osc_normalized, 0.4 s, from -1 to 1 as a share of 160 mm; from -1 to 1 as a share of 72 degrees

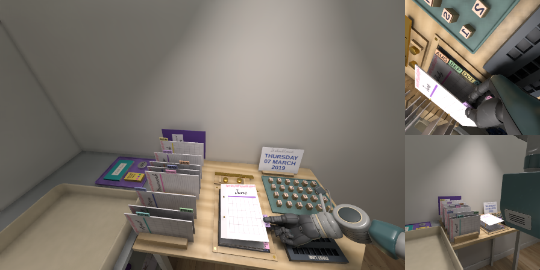R 371 -224 74, 14 99 -1, 11 -2 -99, 0, tips 15 40 124, 23 54 125, 7 52 125, -10 43 56, -22 42 51. Base. Camera 141 -4 580, 84 0 -55, 0 -100 0

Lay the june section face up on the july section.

[0.000, 0.011, -0.091, -0.148, 0.025, -0.019, 1.00, 0.000, 0.000, 0.000, 0.000, 0.000, 0.000, 0.000, 0.000, 0.000, 0.000, 0.000, 0.000, 0.000, 0.000, 0.000, 0.000, 0.000, 0.000]
